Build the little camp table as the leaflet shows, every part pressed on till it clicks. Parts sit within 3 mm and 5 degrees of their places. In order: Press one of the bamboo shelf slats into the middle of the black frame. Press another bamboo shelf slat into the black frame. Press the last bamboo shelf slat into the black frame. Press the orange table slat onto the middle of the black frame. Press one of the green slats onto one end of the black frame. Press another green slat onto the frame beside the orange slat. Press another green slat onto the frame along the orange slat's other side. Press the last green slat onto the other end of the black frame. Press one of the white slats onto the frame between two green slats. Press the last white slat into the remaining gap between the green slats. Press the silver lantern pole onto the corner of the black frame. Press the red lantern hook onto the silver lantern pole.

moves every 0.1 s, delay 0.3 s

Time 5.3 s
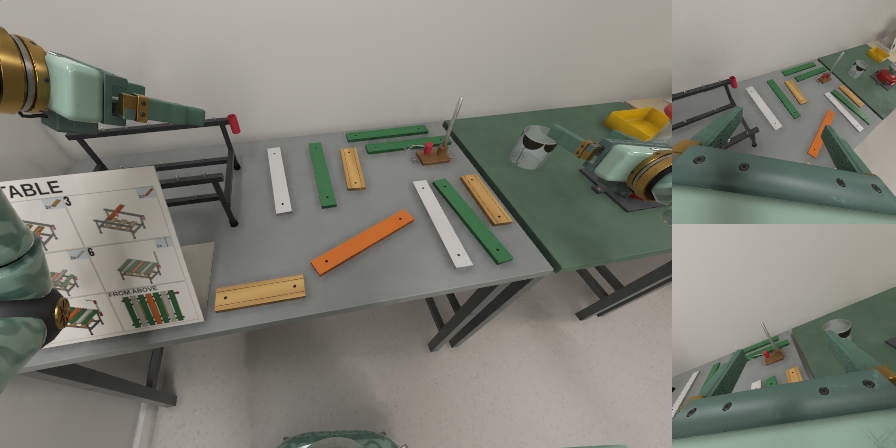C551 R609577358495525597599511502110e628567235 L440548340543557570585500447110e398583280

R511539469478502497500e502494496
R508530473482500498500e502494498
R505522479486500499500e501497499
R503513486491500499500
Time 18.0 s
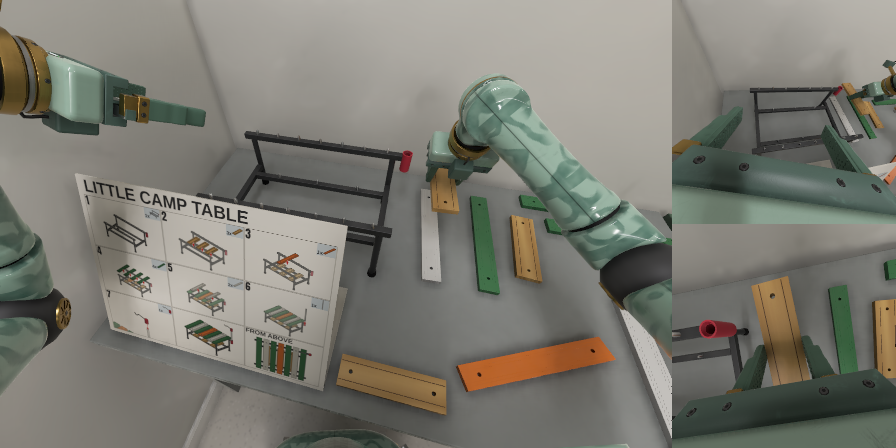C551 R551600361507593536598500482049e591575290 L440548340543557570585500447110e399583280

R451481494e474477519
R450485495e472475517
R450492496
R450497498
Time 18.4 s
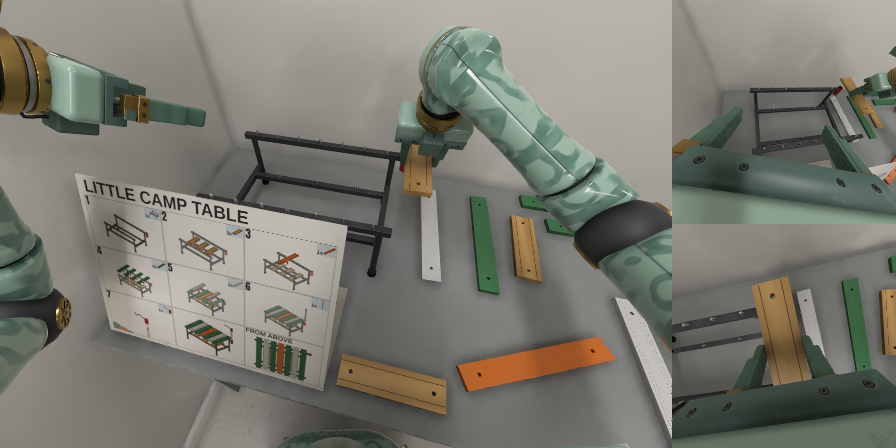C551 R533587359508593535598500480049e581566300 L440548340543557570585500447110e399583280

R449503500
R449509501
R452516503500501501500
R455523504501502501500
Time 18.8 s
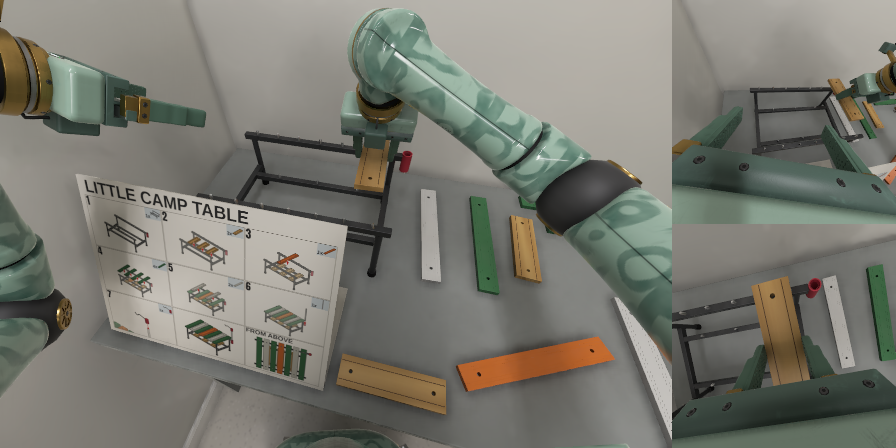C551 R508583358508593535598499480049e561558307 L440548340543557570585500448110e399583280

R462530505501502501500
R470535505501502501500
R481535504
R490532503
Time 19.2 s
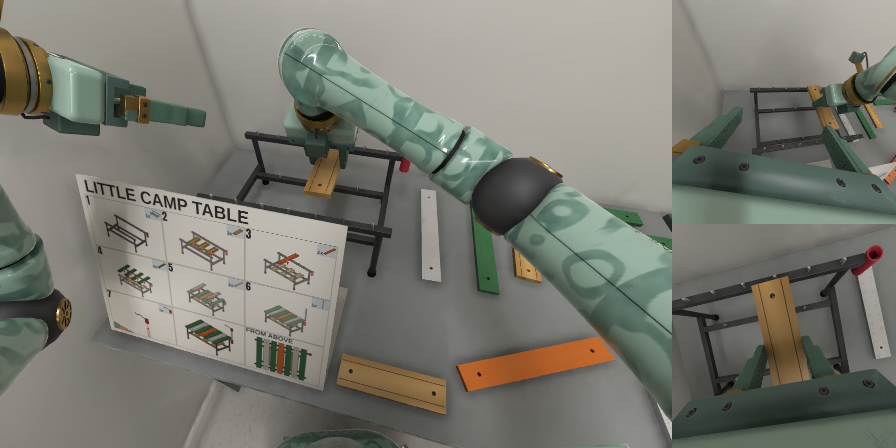C551 R490590359509593535598499478049e546559306 L440548340543557570585500448110e399583280

R496524501500500500500
R499517500
R501510500
R501505500
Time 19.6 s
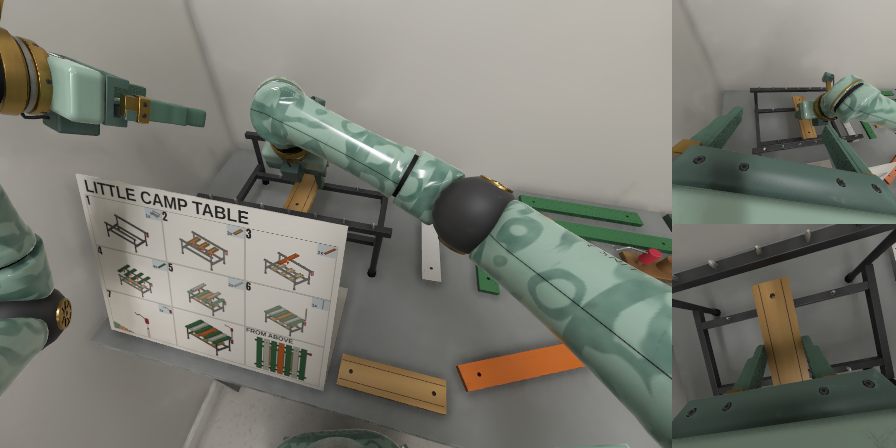C551 R480604361509593535597500476049e536563303 L440548340543557570585500448110e399583280

R501502499
hold
hold
R502503499
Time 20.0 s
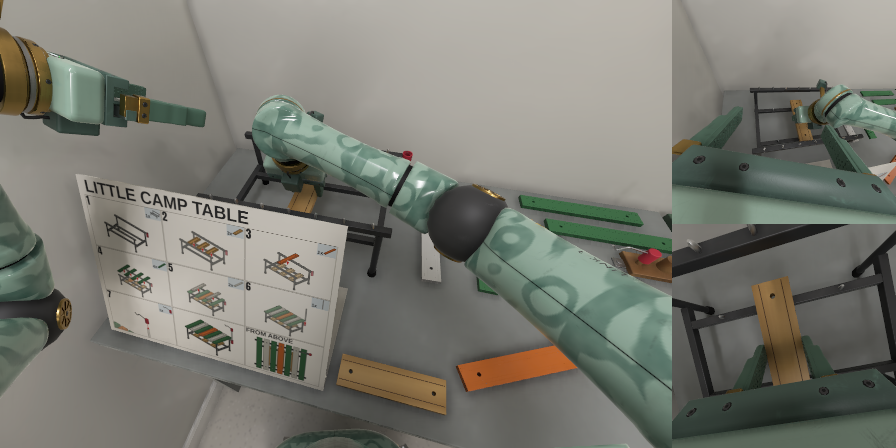C551 R480610361509593535597500476049e535565302 L440548340543557570585500447110e399583280

R503507499
R502507499
R501506499
R500505499
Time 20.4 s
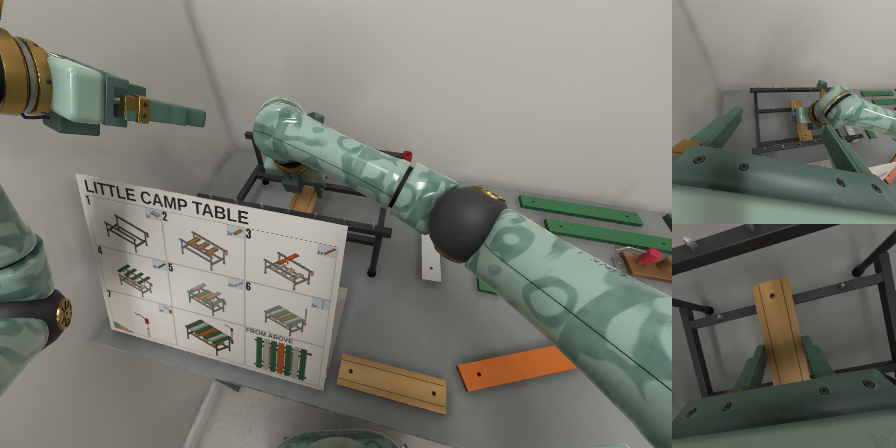C551 R480611361509593535597499476049e536566302 L440548340543557570585500447110e399583280

R500505499
R500506499
R500508500
R501510500
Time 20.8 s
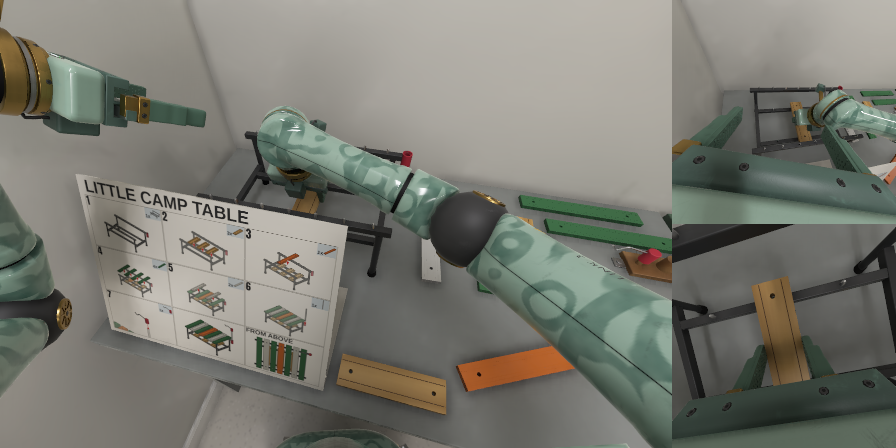C551 R481614361509593535597499476049e536567302 L440548340543557570585500447110e399583280

R500511499
R501512499
R501515500
R501516500
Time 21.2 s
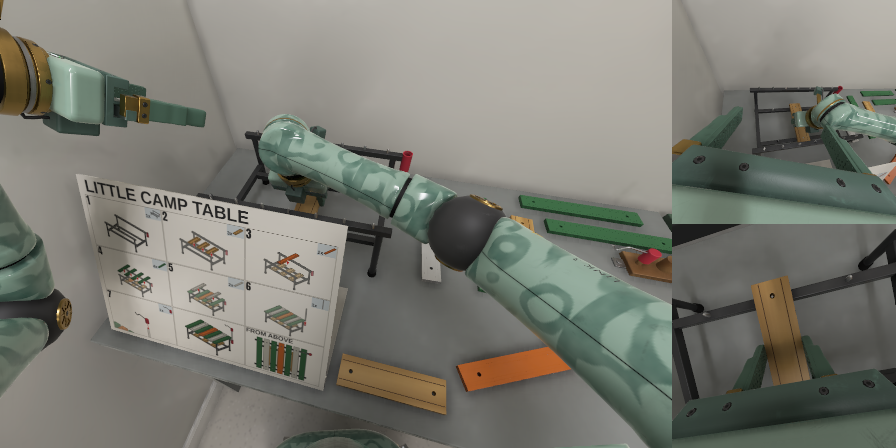C551 R480617361509593535597500476049e536568301 L440548340543557570585500447110e399583280

hold
hold
hold
R501508499
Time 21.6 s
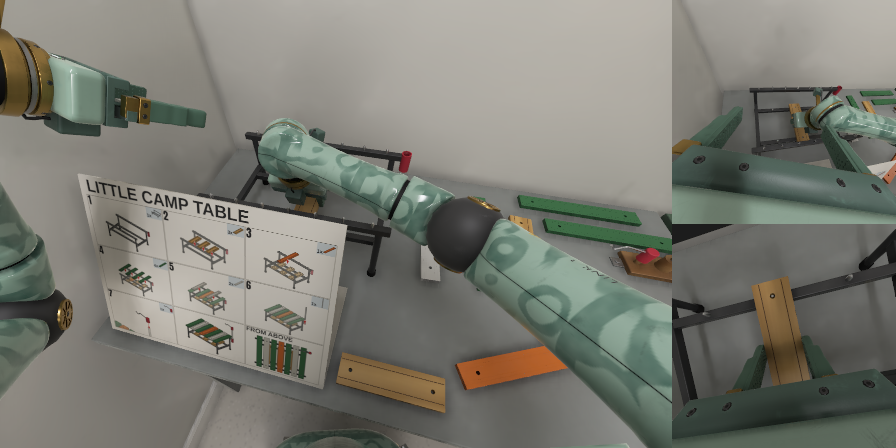C551 R480618362509592537597500477049e535569302 L440548340543557570585500447110e399584281

R501503499
R501500499
R501498499
hold
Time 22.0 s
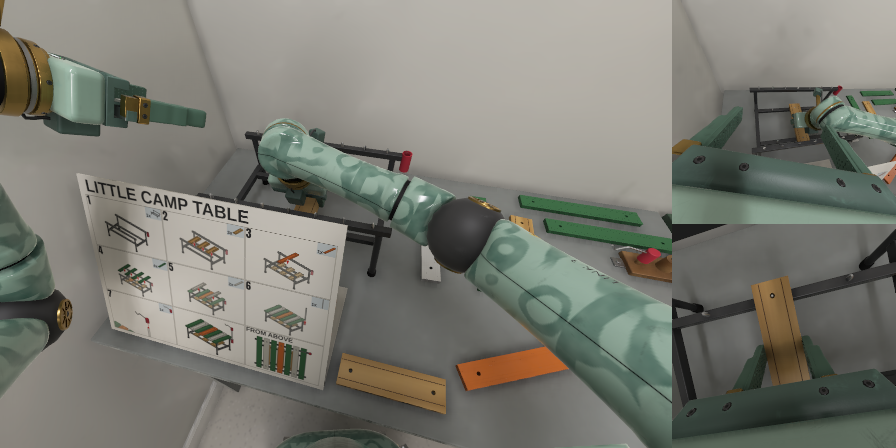C551 R480618361509593537597500477049e536569301 L440548340543557570585500447110e399583280

R500497499499500500500
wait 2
R501499499
R501500499500500500510
hold
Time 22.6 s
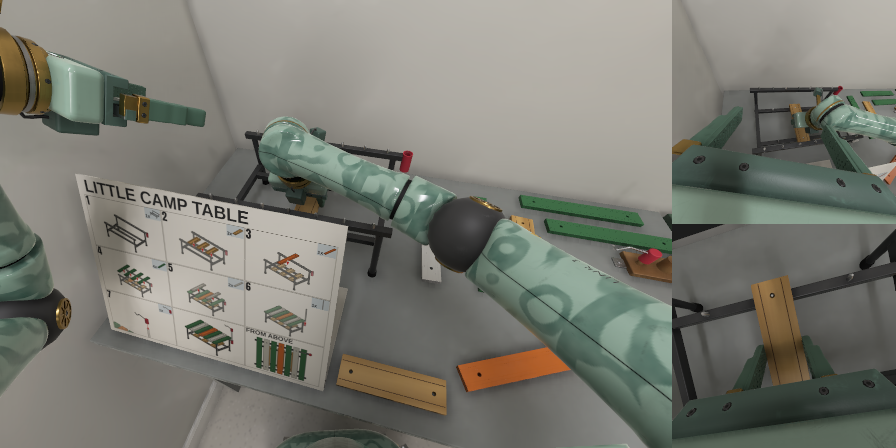C551 R480618361509593536597500477049e536569301 L440548340543557570585500447110e399583280

R500500500499500500500
hold
hold
R501495499
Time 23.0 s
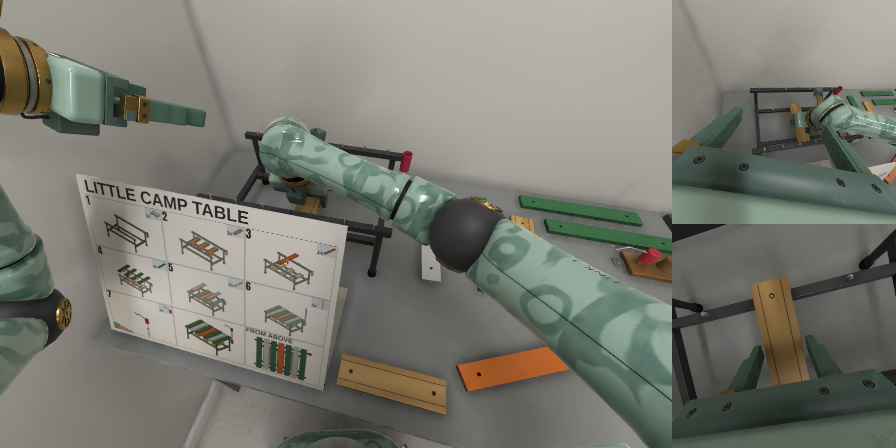C551 R481618361509593536597500477059e536569301 L440548340543557570585500447110e399583280

R501491499
R500488499
R501487499500500500515
R509487499
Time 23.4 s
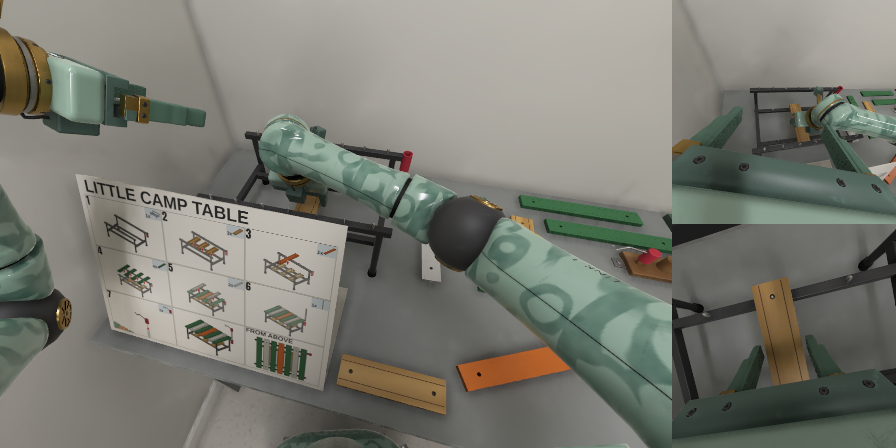C551 R481616361509593535597499477059e536568301 L440548340543557570585500447110e399583280

R518489499499500500500
R532490498498500501500
R543491496
R550492495498500500500
